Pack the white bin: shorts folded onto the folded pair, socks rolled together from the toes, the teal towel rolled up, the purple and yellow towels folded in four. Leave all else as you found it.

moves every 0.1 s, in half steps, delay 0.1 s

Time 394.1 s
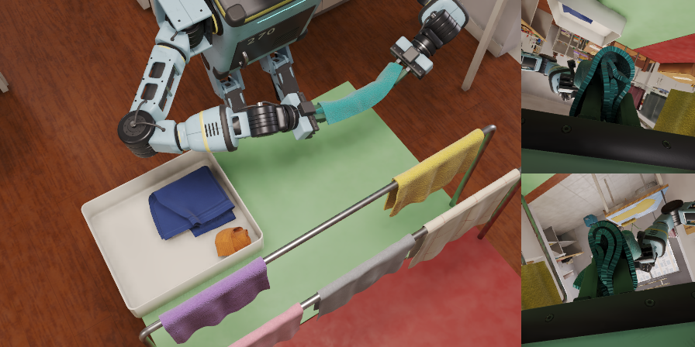C560 R531820475582541540464483592011e410809453 L564820495428542445566517427015e617833593

R502540496498498504500 L499536497
R505560494498498504500 L502556496501502498500
R505572494497498503500 L507572494502502496500
R506578492494500504500 L507578494502502495500
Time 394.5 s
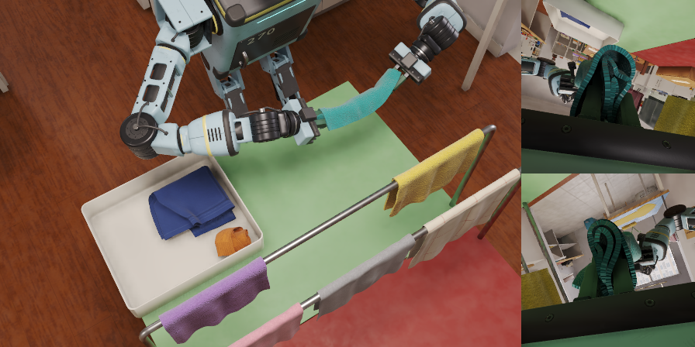C560 R532828474581543540463483591011e411812454 L564828494428543446566517426015e616835594

R506576492494500504500 L507576494501502494500
R505574494497498503500e510524502 L507574494500502496500
R506572492497498503500 L507572494500502496500
R506568492495500502500 L507570494501502494500
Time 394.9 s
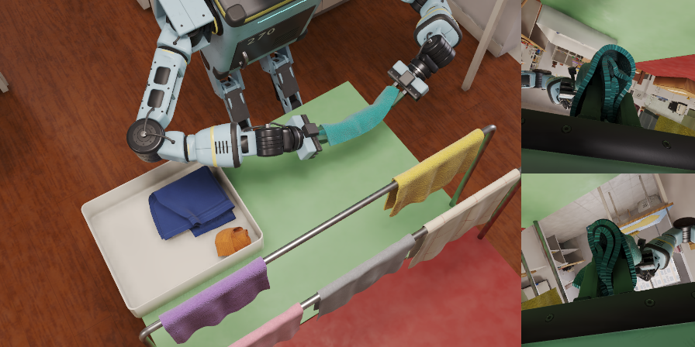C560 R534845473579546540463484591011e413819454 L566845493429546447565515426015e613841596

R505566494495500502500 L506566496
R503566493495498502500 L506564496500500496500
R503562493495498502500 L504564495501500494500
R503558493497500503500 L504560495500502496500
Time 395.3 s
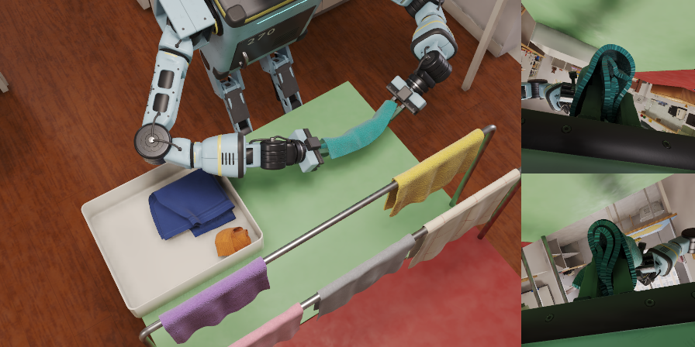C560 R535860471578548539462486592011e415825456 L567860491430548448565514425015e610846596

R501554492497500503500 L504554495500502496500
R500534496 L503532497
hold
hold
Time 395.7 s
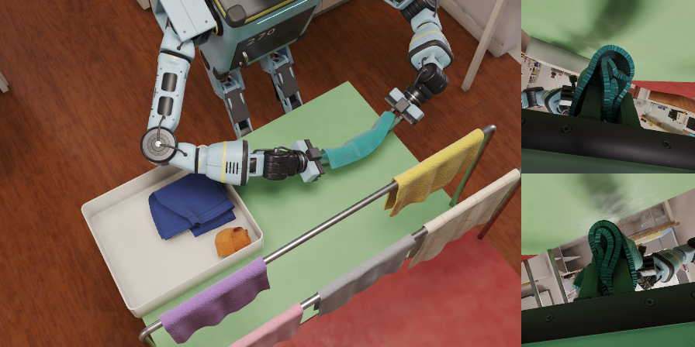C560 R536871470577550539462487592011e417831457 L568871490430550448564512425015e607849595

hold
hold
R502520495496498500500 L503524499501500498500
R506542492493498501500 L504548495500502496500
R506552492 L504554495500502496500
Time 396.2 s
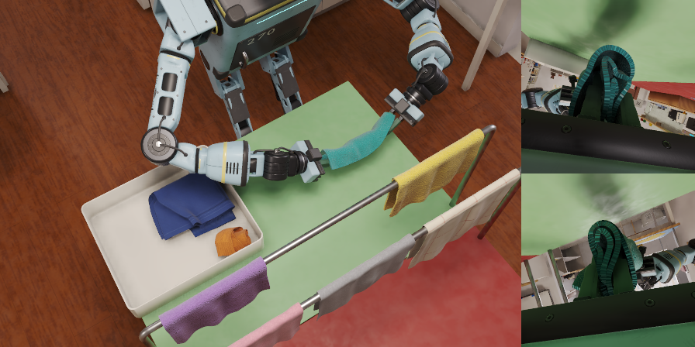C560 R536873470577551539461488592011e418831458 L568873490431551449565512425015e607850595

R503548493496498500500 L506548496500502496500
R501546494495498502500 L503546497500502496500
R501542494e513512506 L503544497
R502534496496500500500e509508504 L503536499499502497500
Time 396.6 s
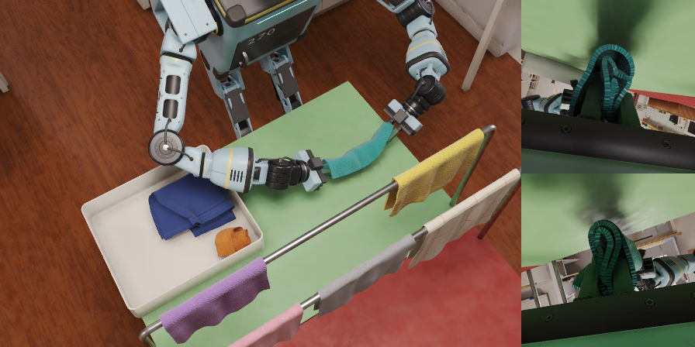C560 R537884469576552538460491591011e421837460 L569884489431552450564510424015e604853594

R500524496 L503524499
R499514497497498501500 L502512501499500497500
hold
hold
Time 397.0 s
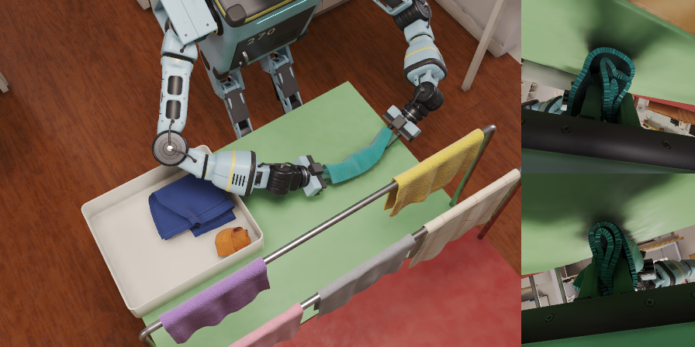C560 R537890468576553538460492591011e422839461 L569890488432553450563509423015e602855593

hold
R498500499505502502490 L501498498505498504490
R498500499514506504500 L502498496509496509500
R501500498519508506500 L502500496514494513494
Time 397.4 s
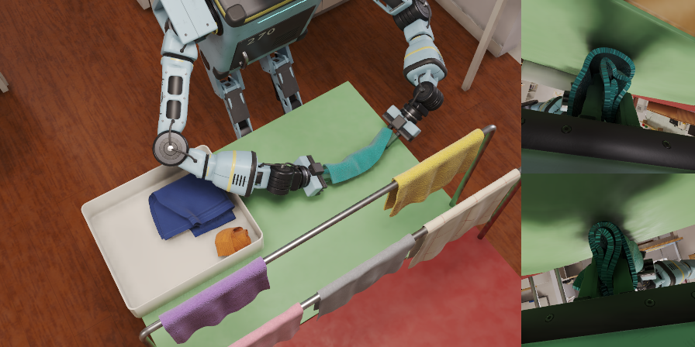C560 R537890468575553539460490591010e423839460 L569890488431553450564511424013e602855593

R501500498521508507500 L501500498517494516494
R501500498523506508500 L500500500517492516494
R501502498524506506500 L501500498517492516500
R503500499520506505500 L501500498515494515500
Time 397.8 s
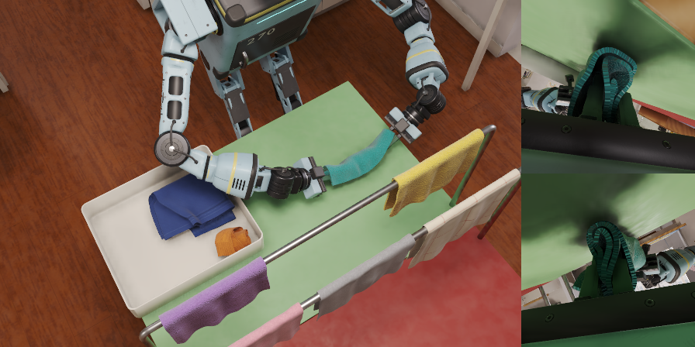C560 R537890468575551543466474590010e424840461 L569890488428550452566526429012e602855591

R503500497517506506500 L502500496512494512500
R502500496514506504500 L502500496510496511500
R502500496512504503510 L502500496509496509510
R502500496507502503504 L502500495
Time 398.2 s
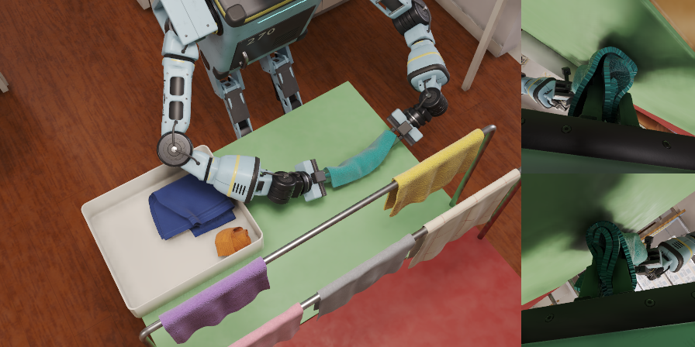C560 R538890467575547546471461588010e425841462 L570890487425547454565539435013e601855589

R504500495504502502510 L504500495503498503514
R506500492 L505500494501500503500
R505500489500500500521 L507500490500500500512
R506498487 L508500488
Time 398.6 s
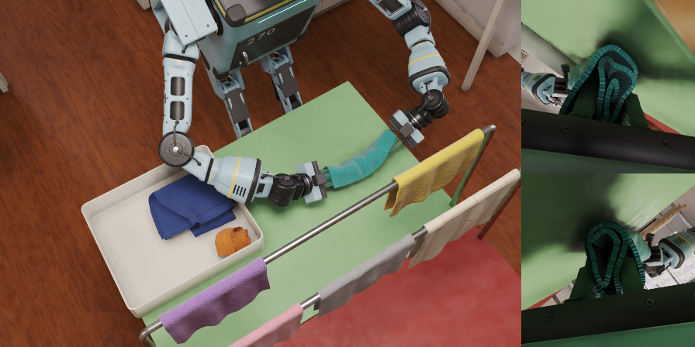C560 R539890466575547546473458586027e426841462 L570890486424547454565542437027e601855587

R507500490500500500503 L507500490500500500504
R503500493 L505500494
R500500496
L502498501
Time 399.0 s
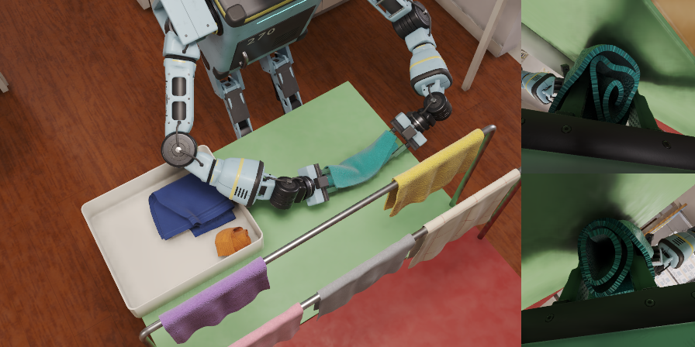C560 R540890464575547547473458586042e428841461 L572890484424547454565542437043e601855585

R497498497 L504498502
R495498496 L505498502
R494498495 L507498503
R493496497 L506496505
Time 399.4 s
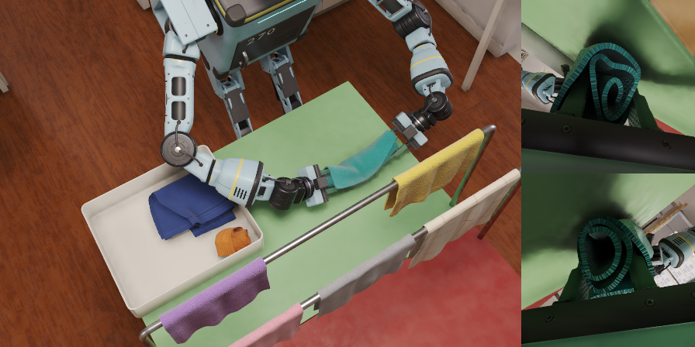C560 R539890463575547546473458586042e428841461 L573890484425547454565542437043e601855585

R491496496 L508496506
R491496496 L508496506
R489496495 L510496507
R487494494 L512494508
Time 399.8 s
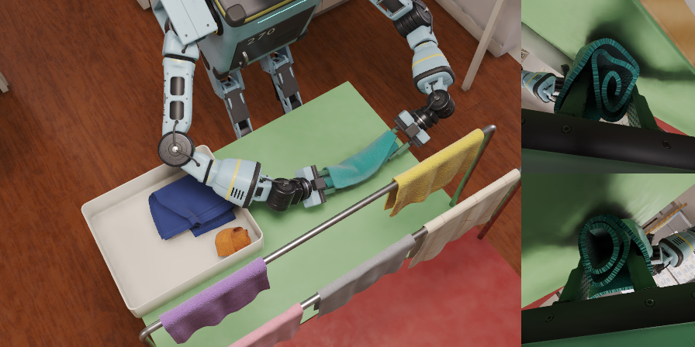C560 R537889462575547546473458587042e426841461 L574889485425547454565542437043e602854586

R488492492 L512492508501502498500
R488492492499498502500 L512492508
R486492492 L514492508
R484492491 L515492511
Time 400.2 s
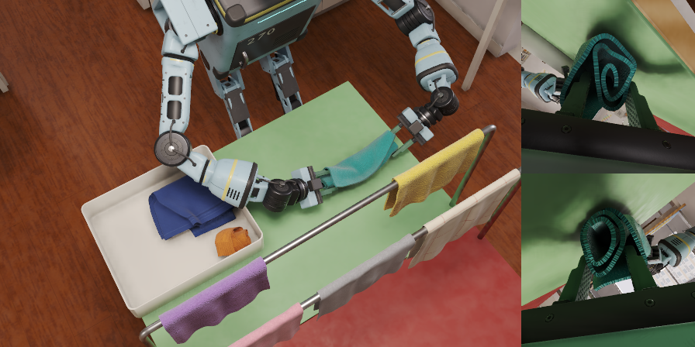C560 R534887461575547547473458586042e424839461 L577887487425548455565542436043e603853587

R483492490 L517492512
R483490490 L517492512
R483490490 L517492510
R481490489 L519490511502500501500
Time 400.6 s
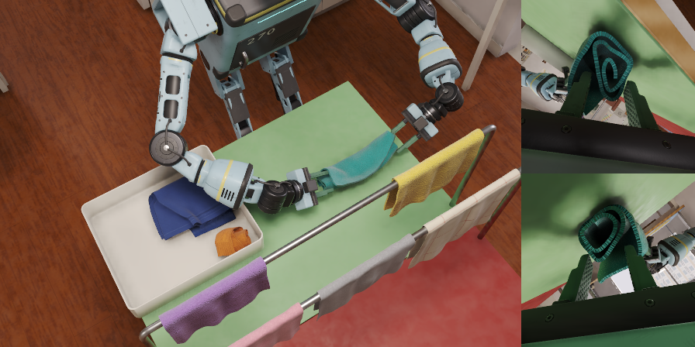C560 R531885459574548547473458586042e421838460 L581885489425548455565542436043e605851589

R480490491 L518490513
R484492493499500502500 L515492511
R488496492 L512496508
L507498503501500498500
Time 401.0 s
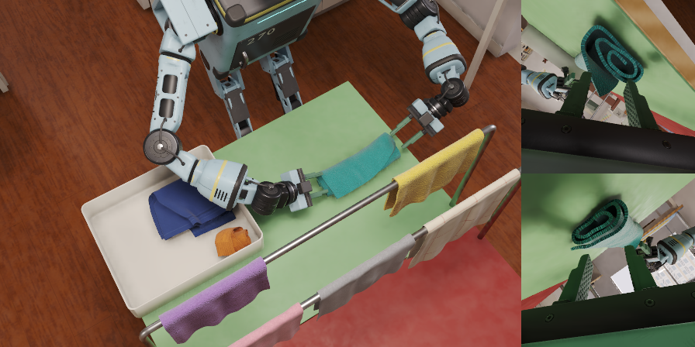C560 R527883456574548547473458587042e417836460 L584883492425548455565542437043e606850591

L502498501
hold
hold
R499496502495496502503 L500496500497504497503
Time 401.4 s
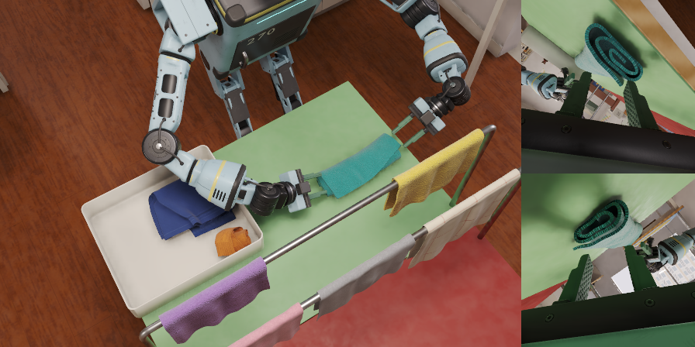C560 R526883456574548547473458587042e417836460 L585883492425549455565542437043e607849591

R501490503488492503509 L498492499495506491509
R504486502482490505500 L498488499491510485500
R503484503477486507506 L496484500490512484506
R503482503474484508500 L496484500489512482500
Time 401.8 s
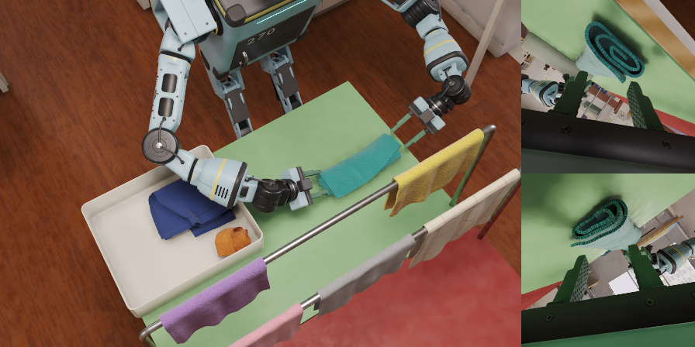C560 R526881456571554546470465588051e418833459 L585881492426552457564535432052e608848591

R505484504474484508506e514464482 L494486499489514482506
R506488505474484508500 L495486498489514482500
R507488503474486508506 L495488498489514482506
R508490506474486508500 L495492498489514480500
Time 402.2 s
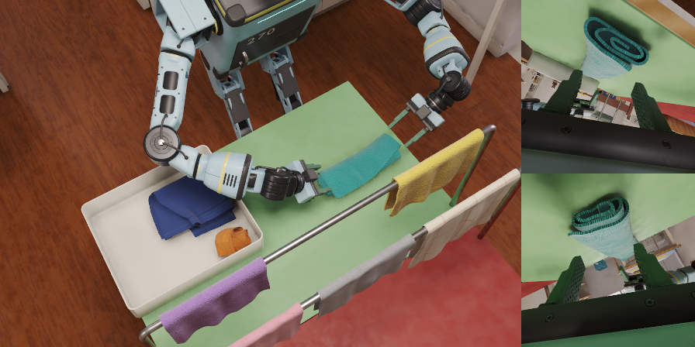C560 R528878457562567542460480590063e421826455 L584878492430558459561520423064e609846591

R509494504474484508506 L495494498489512480506
R509498504474484508500 L494496499489512482500
R508500506476486509508 L494498499490512482507
R510500507479490517500 L493500497498506484500
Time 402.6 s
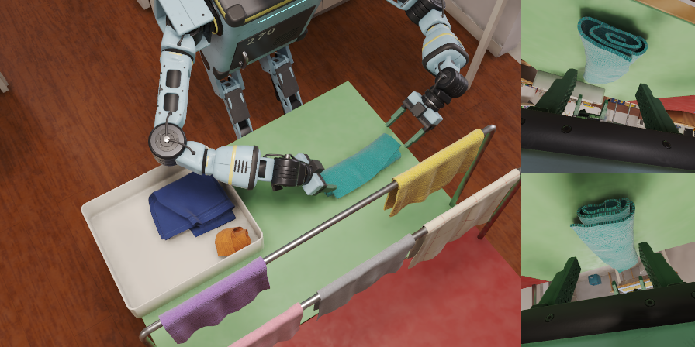C560 R530877458553578534451495587075e425821453 L582877492435565461555505417076e610844590

R511504505483496523507 L491502496507500484508
R515506507484500526500 L489504495509496484500
R515506507483502528508 L489504495509496484508
R516504507483500528500 L488504497511496485500
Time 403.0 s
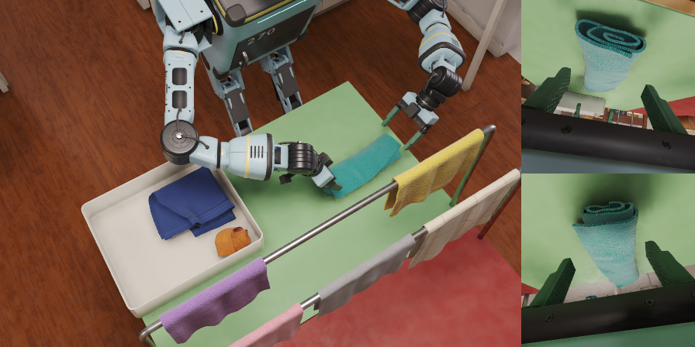C560 R532877460539589524447500585090e434816451 L580877491443573463554500416091e611843588

R517506510483500528508 L486506496511496485508
R520510509483500528500 L485508495509496484500
R520510509484500526504 L485510495508496486503
R516508507487500520500 L488510497508496488500
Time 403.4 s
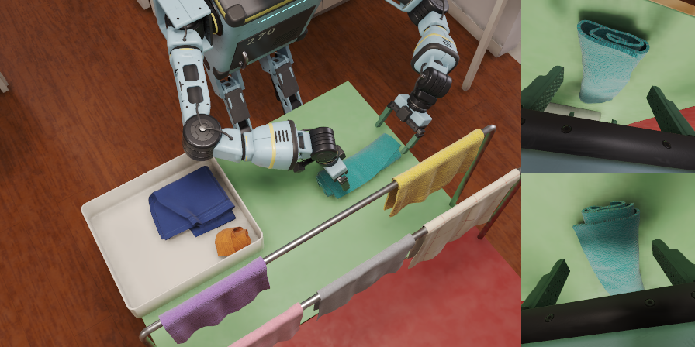C560 R536879462519597512448500585106e449811452 L577879490453582468556500417107e611842584

R513504506489500515500 L490506498506498492500
R505504502 L495502498
L498502499501500498500
hold
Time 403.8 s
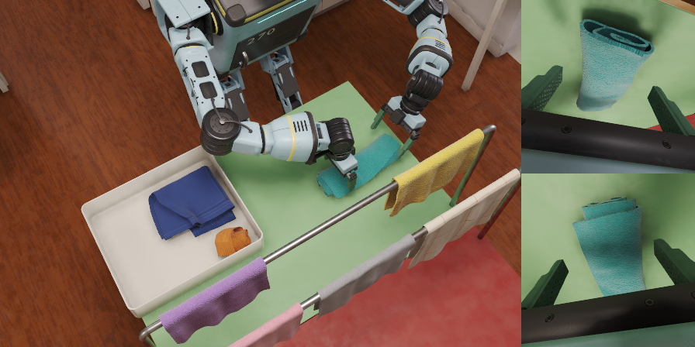C560 R539880463508600505448500585110e459809454 L575880489459586471558500419110e610841581

hold
R501508503499500502500 L500508496
R500520504 L499520493500502500500
R499534506499500502500e509510504 L497534492502504501500
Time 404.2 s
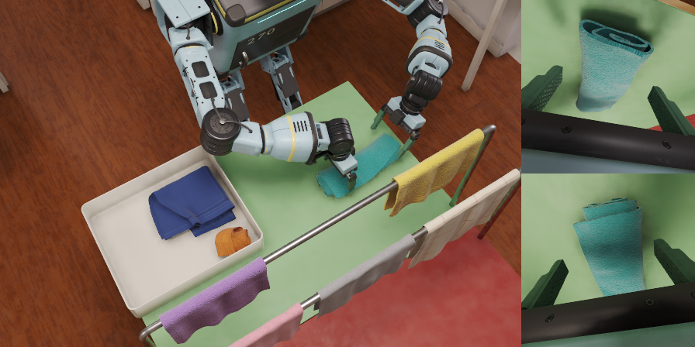C560 R539881463507600505448500585110e459809454 L575881489459587471558500419110e610842581

R500544504499500502500 L499540493502506501500
R501546503499498502500 L498544495500504500500
R499546502 L499542497
R500536500 L500532500
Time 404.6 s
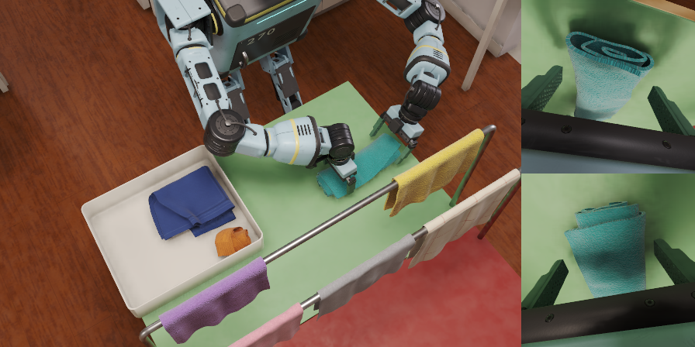C560 R539890464506600504447499585110e461813455 L575889487458587473555500417110e608845579

R500526500 L500522500
R498514499 L500512500
hold
hold
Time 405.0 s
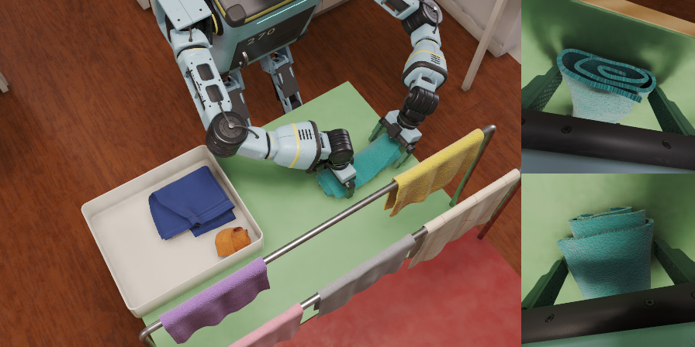C560 R539896464506600504447500585110e462816456 L575895487458587472555500417110e607846579

hold
R503498499500502500489 L498500499500500500489
R503498499498502499478 L498500499500500500478
R500500500
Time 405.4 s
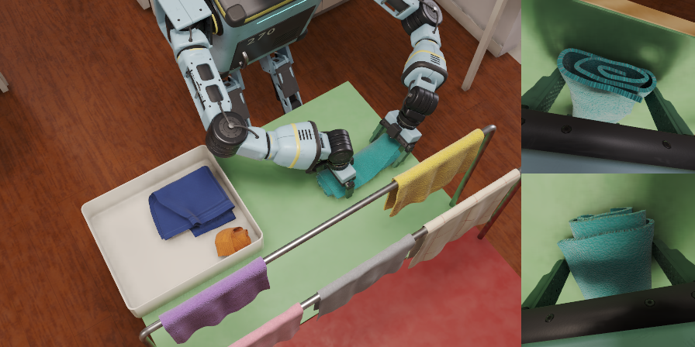C560 R539895464506600504448500585099e462816456 L575895487458587472555500417092e607846579

R497500501500500500490 L499500502500500500490
R499500502500500500490
R499498502500500500490 L500498500500500500490
R499496502500500500490 L501496498500500500490
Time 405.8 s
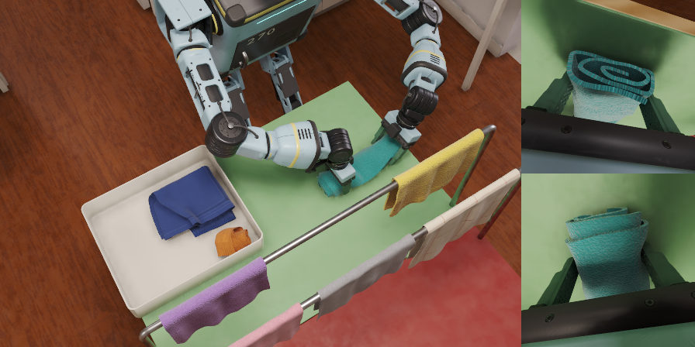C560 R539895464506600503448500585072e462816456 L574895487458587472555500417071e607846579

R499494502500500500490 L500494500500500500490
R499492502500500500490 L500492500500500500490
R499492502500500500490 L500490500500500500490
R499492502500500500490 L500492500500500500490
